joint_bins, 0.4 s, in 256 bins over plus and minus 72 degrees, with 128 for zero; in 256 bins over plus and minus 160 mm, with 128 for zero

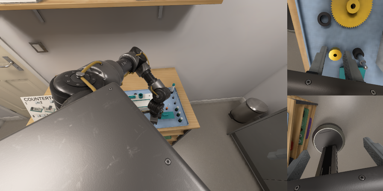R joints 125 33 -105 130 -74 25 -173, 408 -206 393, 0 0 -100, 0 -100 0, 110. L joints 67 37 -114 118 -63 -33 120, 333 245 20, 0 0 -100, 74 67 0, 34. Torso joints 897. Base. Head 52 54. Camera 96 57 733, 37 46 -81, 78 -62 0

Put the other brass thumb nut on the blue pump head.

128 128 128 128 128 128 128 255 130 128 128 131 125 129 132 36 128 128 128 128 128 128
